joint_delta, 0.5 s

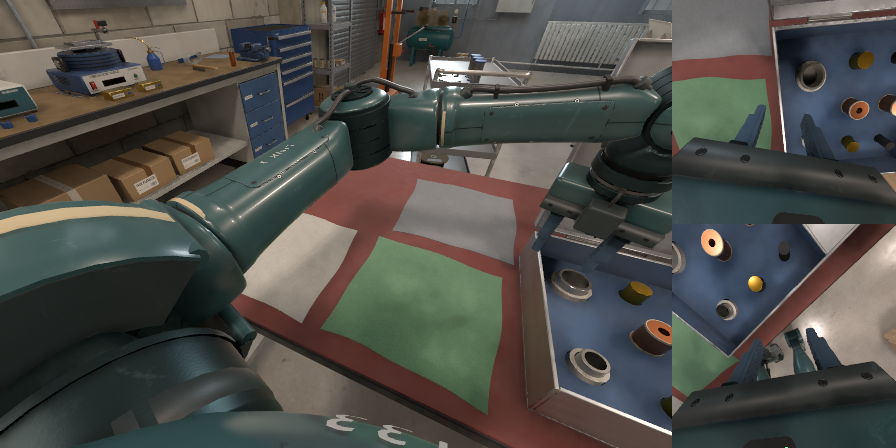R joints 128 51 -108 129 -72 86 -93, 353 -186 158, 14 -4 -99, -23 -97 0, 60. L joints 96 11 -82 78 86 -97 67, 515 6 132, 14 1 -99, 0 -100 -1, 50. Torso joints 277. Base. Head 43 40. Camera 92 58 414, 56 52 -64, 68 -73 0

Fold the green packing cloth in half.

R452307534444532430521492 L485585511556519482518500 B500500500 E500500
